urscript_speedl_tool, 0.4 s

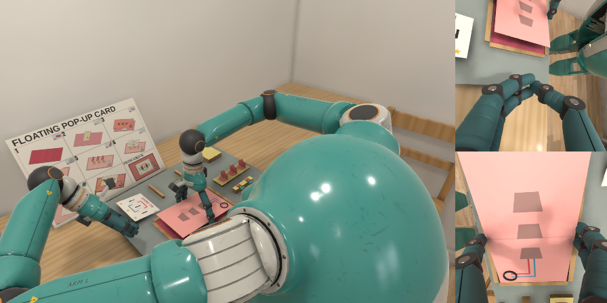R -119 644 658, -5 100 -7, -72 1 70, 126, tips 0 -74 146, 12 70 147, -12 70 147. L -268 582 521, 61 79 9, 64 -42 -64, 0, tips 0 7 145, 12 -3 146, -12 -3 146. Base. Camera 1528, -2 55 83, 100 3 0

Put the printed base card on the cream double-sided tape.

speedl(in_tool([-0.001, -0.001, 0.016, -0.01, 0.01, 0.00]), a=5) # right
rq_move(0) # right
set_thumb([0.000, -0.012, -0.004]) # right
set_index([0.000, 0.009, -0.002]) # right
set_middle([0.000, 0.009, -0.002]) # right
speedl(in_tool([0.000, 0.000, 0.000, 0.00, 0.00, 0.00]), a=5) # left
rq_move(255) # left
set_thumb([0.000, 0.000, 0.000]) # left
set_index([0.000, 0.000, 0.000]) # left
set_middle([0.000, 0.000, 0.000]) # left
set_base([0.000, 0.000, 0.000])
